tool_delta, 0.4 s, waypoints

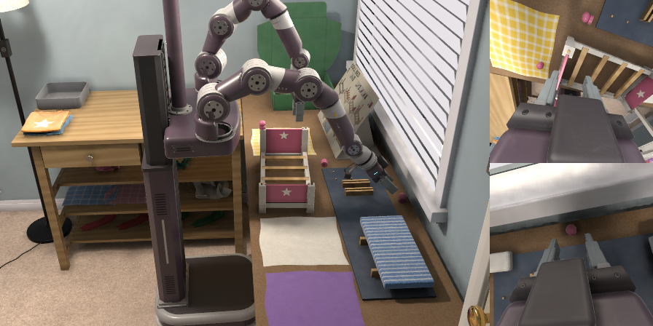R 491 1042 1626, 67 74 3, 4 0 -100, 51. L 185 900 1911, -2 100 -1, 12 0 -99, 49. Base. Camera 1876, -1 50 86, 100 2 0

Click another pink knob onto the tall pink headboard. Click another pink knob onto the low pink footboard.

R500500507500500500500 L530502504497496461500
